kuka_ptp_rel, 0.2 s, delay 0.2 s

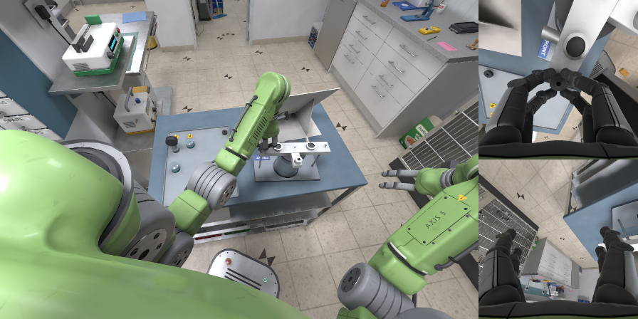R joints 20 -25 84 77 124 143 13, 493 -351 280, 41 -15 -90, 3 99 -15, 126, tips 18 -74 147, 18 74 147, -18 74 147, -18 -74 147. L joints -11 0 75 42 109 161 166, 532 113 196, -1 0 -100, -69 -73 0, 6, tips 19 11 146, 18 -11 146, -18 -9 145, -18 11 146. Torso joints 783. Base. Head 23 57. Camera 98 27 766, 50 21 -84, 39 -92 0

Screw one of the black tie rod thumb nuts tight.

R: PTP_REL {A1 -0.01, A2 -0.12, A3 0.08, A4 0.09, A5 -0.04, A6 0.05, A7 -0.03}
L: PTP_REL {A1 0.09, A2 -1.02, A3 3.17, A4 -3.47, A5 3.90, A6 -4.27, A7 -18.20}
L: GRIP(0.0)
